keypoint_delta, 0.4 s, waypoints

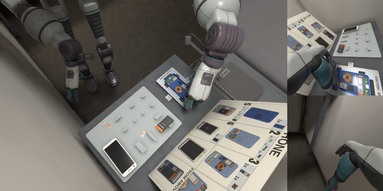R -323 909 402, 1 100 0, -22 0 -98, 119, tips 21 -14 152, 30 130 154, 6 130 154. L 204 608 242, -7 100 2, 17 -1 99, 0, tips 24 -44 133, 27 -72 136, 9 -56 79. Base. Camera 1482, 5 93 38, 100 -5 0

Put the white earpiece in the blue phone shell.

R500500500500500500500501500t500500500i500500500m500500500 L504500500506500501493499517t501495498i501505497m500500500 B500500500
